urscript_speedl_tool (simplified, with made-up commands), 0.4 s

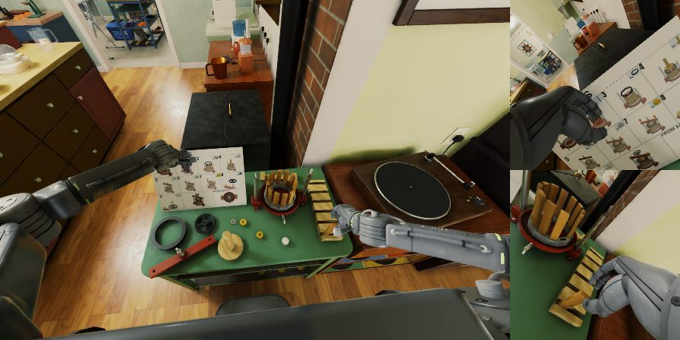R 293 636 266, 0 100 -1, 4 1 100, 24, tips 12 21 104, 20 58 105, 5 57 105, -8 34 56, -18 33 50. L -264 561 459, 5 100 2, 16 1 -99, 20, tips 12 -23 105, 20 -55 106, 5 -56 105, -8 -33 56, -18 -33 50. Base. Head -6 52. Camera 789, 0 78 62, 100 0 0

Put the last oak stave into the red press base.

right: speedl(in_tool([-0.004, 0.001, 0.062, 0.00, 0.00, 0.00]), a=5)
right: rq_move(195)
right: set_thumb([0.000, 0.010, 0.000])
right: set_index([0.000, -0.013, 0.000])
right: set_middle([0.000, -0.014, -0.002])
right: set_ring([0.000, 0.000, 0.000])
right: set_little([0.000, 0.000, 0.000])
left: speedl(in_tool([0.000, 0.000, 0.000, 0.00, 0.00, 0.00]), a=5)
left: rq_move(191)
left: set_thumb([0.000, 0.000, 0.000])
left: set_index([0.000, 0.000, 0.000])
left: set_middle([0.000, 0.000, 0.000])
left: set_ring([0.000, 0.000, 0.000])
left: set_little([0.000, 0.000, 0.000])
set_base([0.000, 0.000, 0.000])
set_head([0.00, 0.00])
